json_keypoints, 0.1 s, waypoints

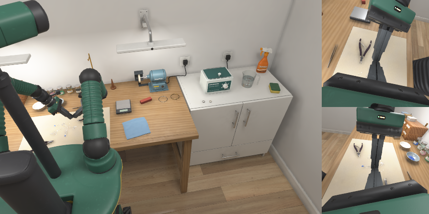R 544 7 111, 7 76 -65, 94 16 29, 0. L 542 38 111, 0 -50 -86, -100 1 0, 1. Base. Camera -584 -385 1103, 74 -11 -66, -16 -99 -3
{"right": {"points": [535.2, -83.9, 188.5, 534.6, 5.4, 107.8, 553.5, 8.6, 113.6]}, "left": {"points": [541.6, 98.3, 214.7, 530.8, 38.0, 111.0, 552.2, 37.8, 111.1]}, "base": [0.0, 0.0, 0.000]}

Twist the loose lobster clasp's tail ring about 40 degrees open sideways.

{"right": {"points": [533.5, -84.3, 188.1, 536.5, 4.9, 107.3, 554.1, 9.7, 115.7]}, "left": {"points": [540.4, 96.4, 214.9, 530.8, 37.1, 110.5, 550.8, 37.0, 110.7]}, "base": [0.0, 0.4, 0.000]}
